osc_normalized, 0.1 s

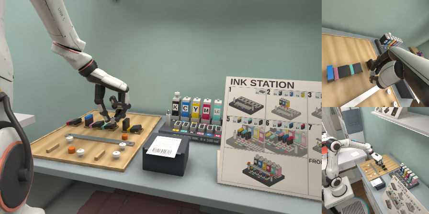R 618 104 82, -1 -2 -100, 69 -72 1, 15, tips 21 45 177, 34 83 178, 9 80 178, -14 57 93, -30 56 84. Base. Camera -72 -251 347, 93 23 -28, 24 -97 2

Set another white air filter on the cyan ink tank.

[0.083, -0.100, 0.060, 0.000, 0.002, 0.084, 1.00, 0.000, 0.000, 0.000, 0.000, 0.000, 0.000, 0.000, 0.000, 0.000, 0.000, 0.000, 0.000, 0.001, 0.007, -0.010, 0.000, 0.000, 0.000]
